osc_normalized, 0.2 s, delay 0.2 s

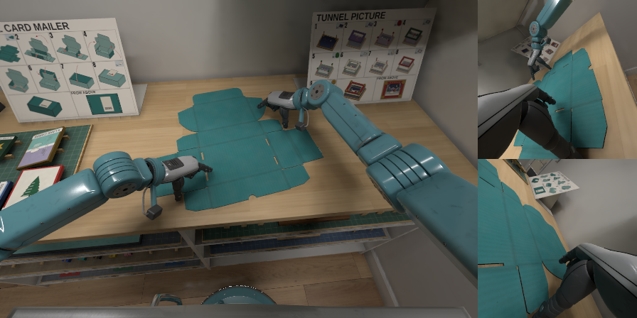R 701 -117 26, 27 9 -96, 60 76 24, 72, tips 15 -13 123, 16 105 124, 6 44 74. L 435 125 19, 10 -10 -99, -71 69 -14, 72, tips 15 12 123, 16 -105 124, 6 -44 74. Base. Head 0 54. Camera 147 0 535, 58 0 -81, 0 -100 0

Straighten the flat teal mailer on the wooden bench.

[-0.015, 0.001, -0.001, 0.000, 0.000, 0.000, -0.49, 0.000, 0.000, 0.000, 0.000, 0.000, 0.000, 0.000, 0.000, 0.000, 0.025, -0.011, -0.006, 0.002, 0.002, -0.013, -0.49, 0.000, 0.000, 0.000, 0.000, 0.000, 0.000, 0.000, 0.000, 0.000, 0.000, 0.000, 0.000, 0.000, 0.000]
